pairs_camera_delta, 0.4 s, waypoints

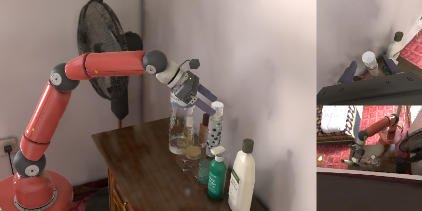R 168 -2 1331, 80 58 18, -16 49 -86, 75. Camera 1619, 2 -86 -50

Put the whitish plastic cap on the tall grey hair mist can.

position x=-59 y=-29 z=-5 rotation rx=+0.1 ry=+0.0 rz=+0.0
